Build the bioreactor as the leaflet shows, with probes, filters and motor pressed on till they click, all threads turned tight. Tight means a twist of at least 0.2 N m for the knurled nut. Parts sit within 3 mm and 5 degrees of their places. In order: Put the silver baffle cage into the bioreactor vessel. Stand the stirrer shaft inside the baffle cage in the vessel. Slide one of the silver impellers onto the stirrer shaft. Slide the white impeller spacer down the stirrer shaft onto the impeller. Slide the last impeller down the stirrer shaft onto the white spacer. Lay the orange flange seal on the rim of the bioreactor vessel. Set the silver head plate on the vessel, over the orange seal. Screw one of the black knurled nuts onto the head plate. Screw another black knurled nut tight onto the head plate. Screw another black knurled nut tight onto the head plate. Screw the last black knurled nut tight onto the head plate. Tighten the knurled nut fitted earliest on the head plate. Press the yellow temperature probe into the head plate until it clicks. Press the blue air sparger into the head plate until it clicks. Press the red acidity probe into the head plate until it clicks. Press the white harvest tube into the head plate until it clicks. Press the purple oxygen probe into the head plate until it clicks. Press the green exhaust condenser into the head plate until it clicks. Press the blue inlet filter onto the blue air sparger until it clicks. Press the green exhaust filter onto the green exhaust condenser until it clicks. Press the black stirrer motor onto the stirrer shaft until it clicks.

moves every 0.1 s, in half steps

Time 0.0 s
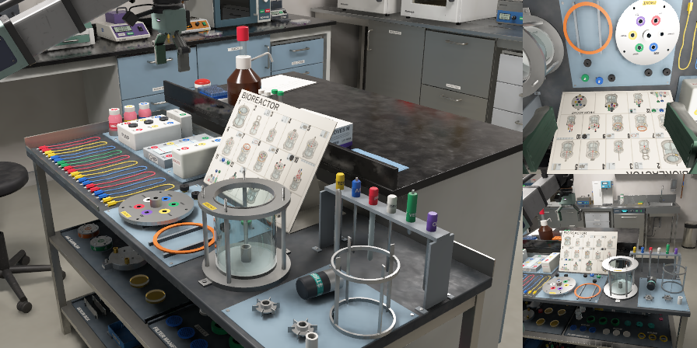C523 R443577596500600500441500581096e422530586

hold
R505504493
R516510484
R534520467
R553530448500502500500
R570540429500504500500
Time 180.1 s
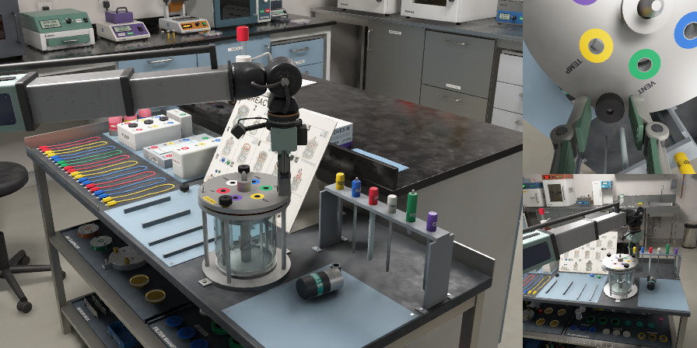C523 R505627539501600500501500600036e480572538

R500500500500346500500
R500500500498348500500
R500500500498348500500
R500500500498348500500
R500500500500346500500
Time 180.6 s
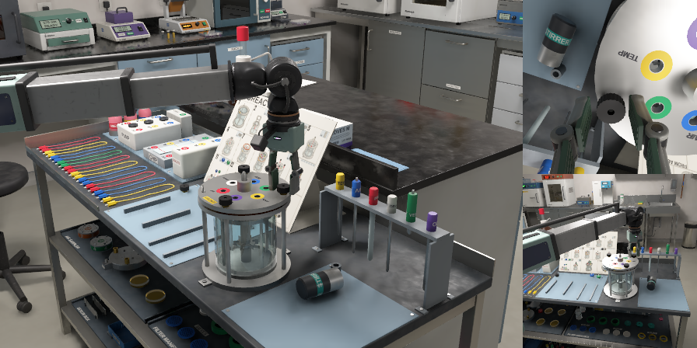C523 R505627539500600500414501551036e480572538

R500500500500346500500
R500500500500346500500
R500500500500348500500
R500500500498348500500
R500500500498348500500
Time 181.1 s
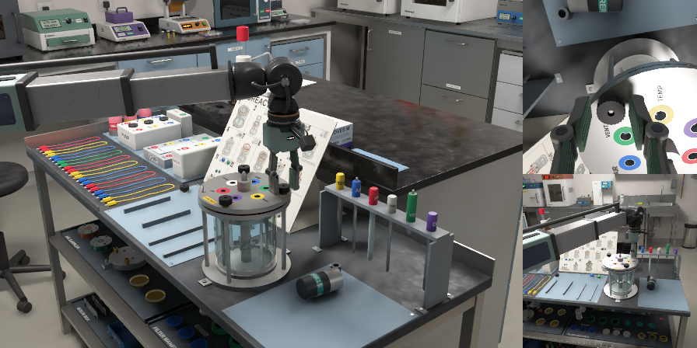C523 R505627539500600500418500442036e480572538

R500500500498348500500
R500500500500362500464
R500500500500440500500
R500500500500530500500
R500500500500604500500
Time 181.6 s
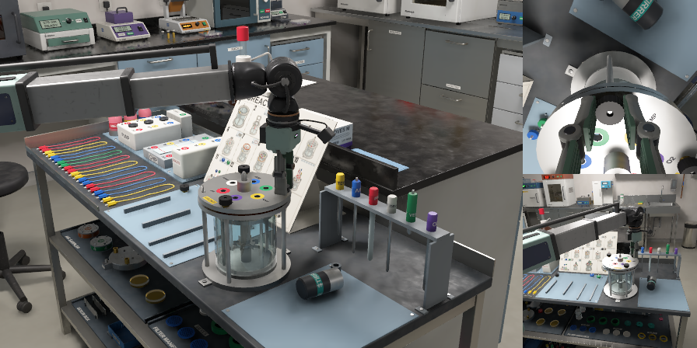C523 R505627539500600500462500408026e480572538

R500500500502638500500
R500500500502648500500
R500500500502652500500
R500500502502652498500
R502500502502654498500
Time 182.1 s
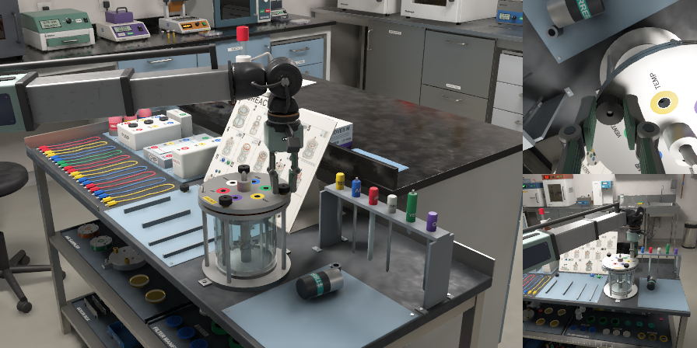C523 R505627539500600500400500490025e480572538

R502500502502654498500
R502500502500654498500
R502500502500652498500
R502500502500652498500
R504500501500652498500
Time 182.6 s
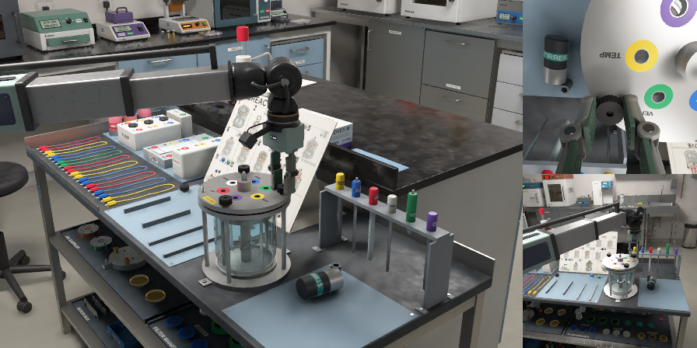C523 R505627539500600500433500575025e480572538

R504500501500654498500
R504500501500654498500
R504500501500654498500
R504500499500654498500
R504500499500654498500
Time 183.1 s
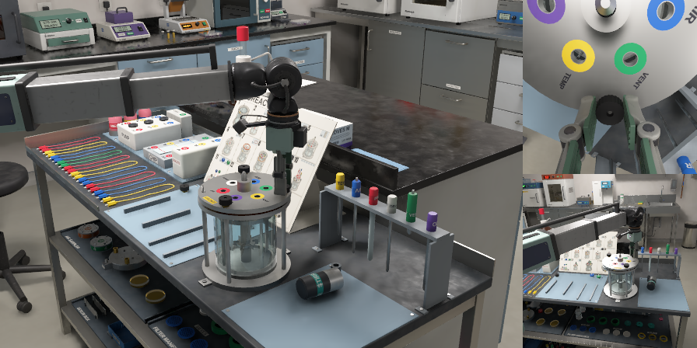C523 R504627539500600500541500591025e480572538

R504500499500652498500
R504500499500652498500
R504500499500652498500
R504500497500654500500
R504500497500654500500
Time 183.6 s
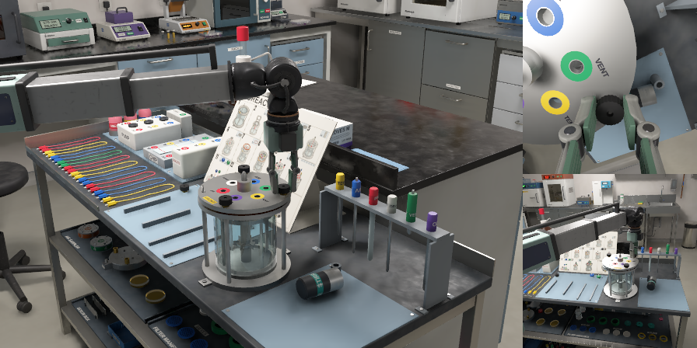C523 R505627539500600500599500510025e480572538

R504500497500654500500
R502500498500654500500
R502500498500654500500
R502500498500654500500
R502500498500646500500
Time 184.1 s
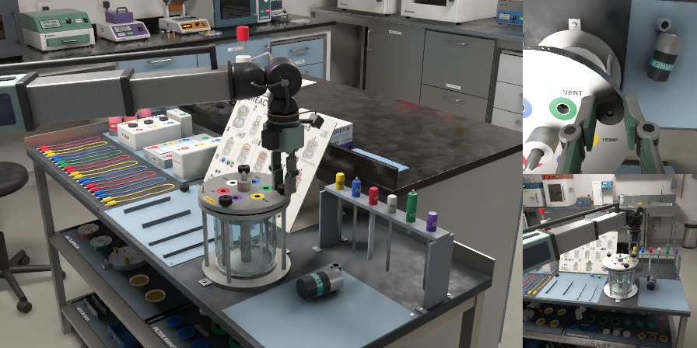C523 R505628539500600500558500419025e480572538

R500500498500606500500
R500500498500560500500
R500500498500524500500
hold
hold
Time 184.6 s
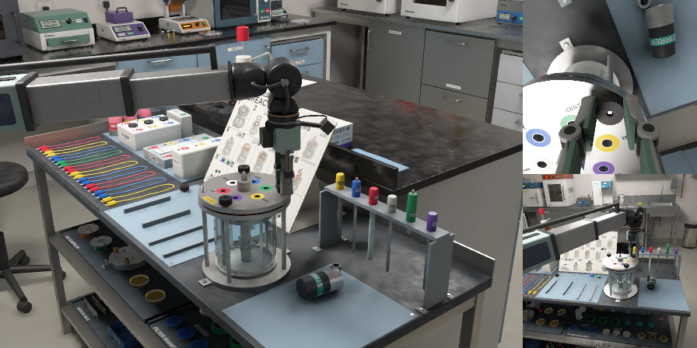C523 R505628539501600500525500403025e480572538

hold
R500500500500454500511
R500500500500408500500
R500500500500368500500
R500500500500354500500
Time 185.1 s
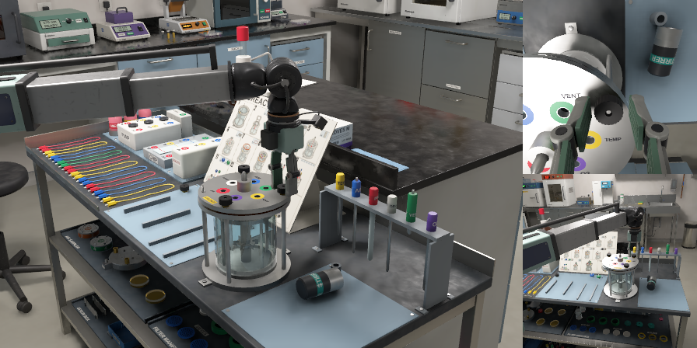C523 R505628539501600500566500425037e480572538

R500500500498350500500
R500500500498350500500
R500500500498348500500
R500500500500348500500
R500500500500348500500
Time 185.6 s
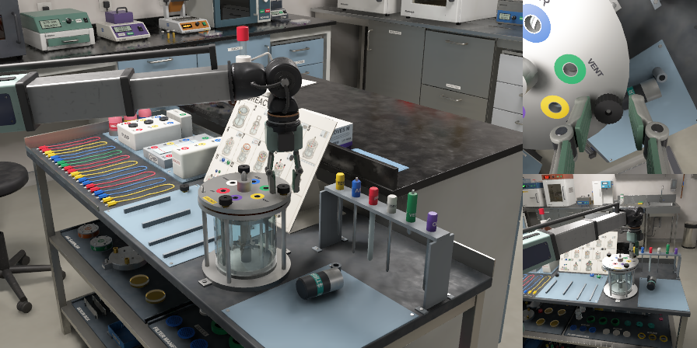C523 R505628539501600500600499508037e480572538

R500500500500348500500
R500500500498350500500
R500500500498350500500
R500500500498348500500
R500500500500348502500
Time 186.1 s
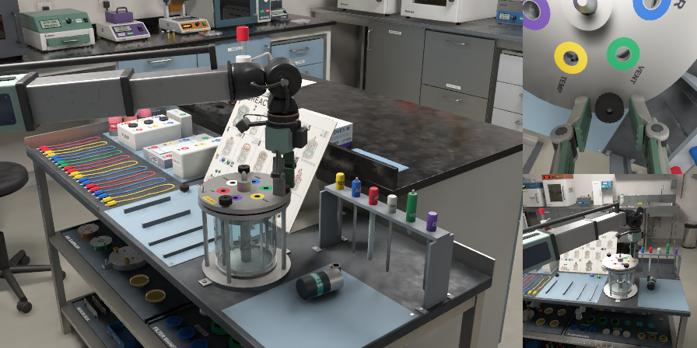C523 R505628539501600500544500590037e480572538

R500500500500348502500
R500500500500364500464
R500500500500440500500
R500500500500530500500
R500500500500602500500
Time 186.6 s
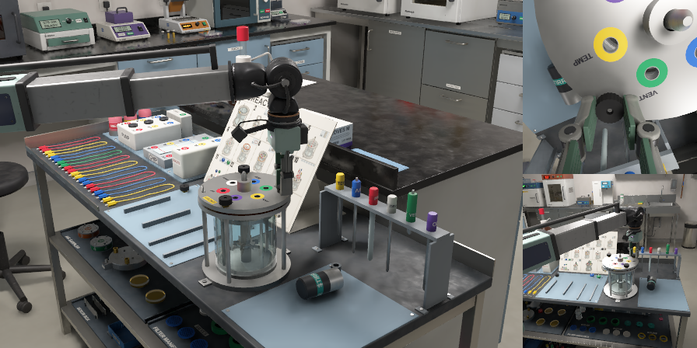C523 R505628539500600500486500599025e480572538

R500500500500638500500
R500500500500648500500
R500500500500650500500
R500500500500652500500
R500500500500652500500
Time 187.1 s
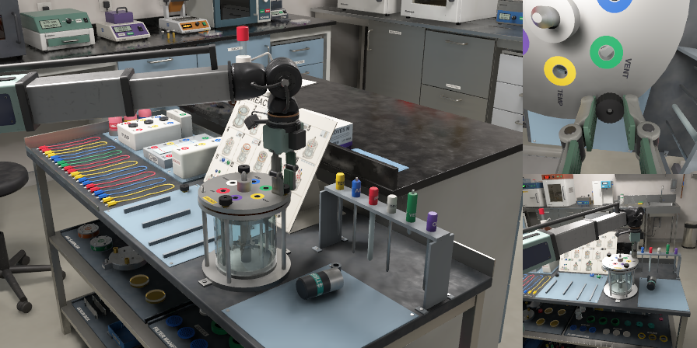C523 R505628539500600500576500565025e480572538

R500500500500652500500
R500500502500652500500
R502500502500652500500
R502500502500652500500
R502500502500652500500
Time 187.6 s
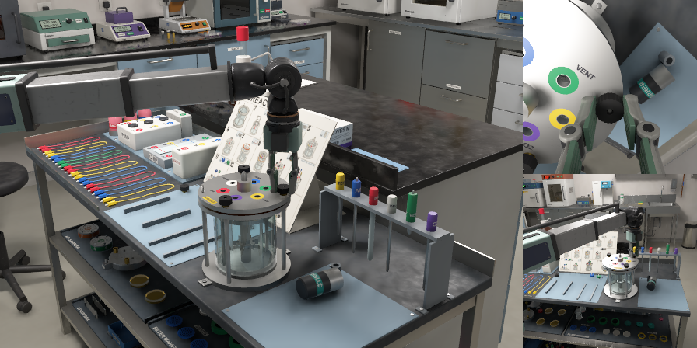C523 R505628539500600500595500468025e480572538

R502500502502652500500
R502500502502652498500
R502500500502644498500
R500500500500500500500
hold
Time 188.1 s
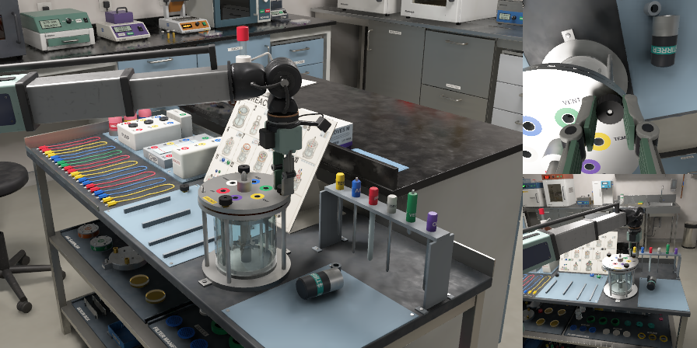C523 R505628539500600500546500411024e480572538

hold
hold
hold
R500500500500494500516
hold
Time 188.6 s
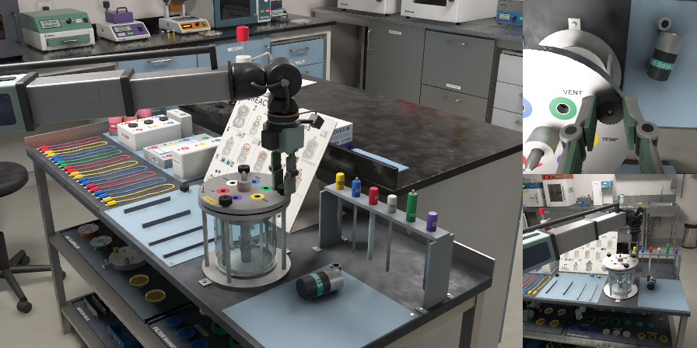C523 R505628539500600500566500425024e480572538

hold
hold
hold
hold
R500484500
R498466500
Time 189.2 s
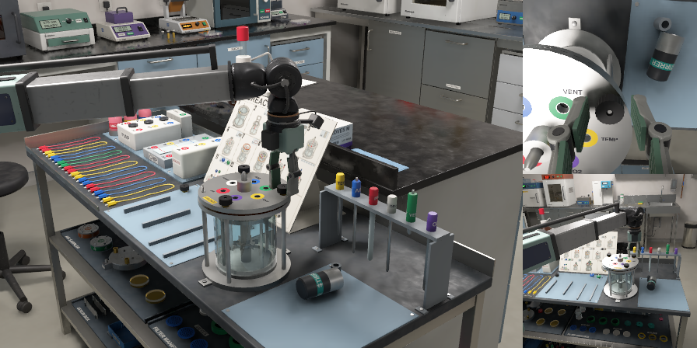C523 R505628539500600500567500425040e480572538

R495448507500498500500
R490438516500492500500
R481440533500476500500
R469450551500456500500
R454466575500434500500
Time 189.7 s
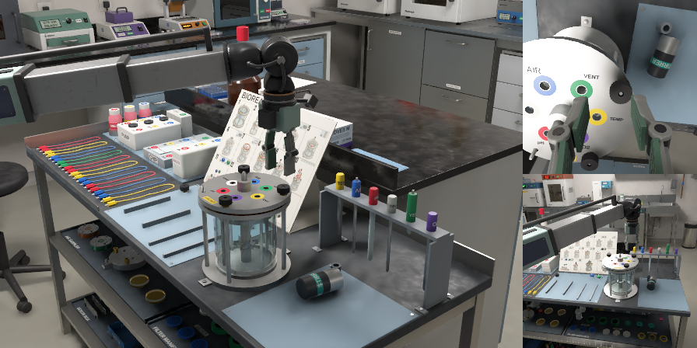C523 R502617543500600500574500433040e477563541

R441482597500416502500
R435500611500406502500
R432512615500402500500
R430522615500400500500
R430530613500400500500
